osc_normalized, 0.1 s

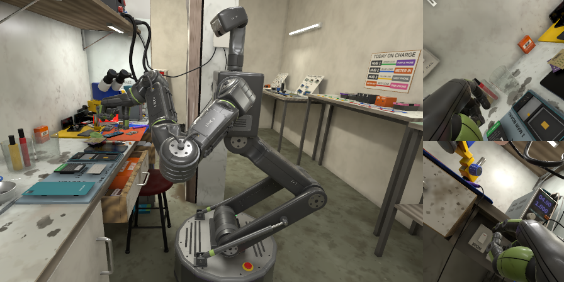R 352 -458 602, 84 10 -53, 52 6 85, 0, tips 33 78 95, 29 110 121, 6 40 64, -10 38 59, -22 38 54. L 458 194 864, 33 0 -94, -93 18 -33, 29, tips 16 -16 107, 16 -77 108, 6 -44 74, -10 -40 66, -21 -39 60. Base. Camera 168 978 1071, -7 -95 -30, -100 5 5

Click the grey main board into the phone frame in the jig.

[-0.058, 0.007, 0.031, -0.004, 0.050, -0.007, 1.00, 0.000, 0.000, 0.000, 0.000, 0.000, 0.000, 0.000, 0.000, 0.000, 0.000, 0.000, 0.000, 0.000, 0.000, 0.000, 0.012, -0.144, -0.038, 0.006, 0.000, -0.013, 0.39, 0.000, 0.000, 0.000, 0.000, 0.000, 0.000, 0.000, 0.000, 0.000, 0.000, 0.000, 0.000, 0.000, 0.000, 0.000, 0.000, 0.000, 0.000]
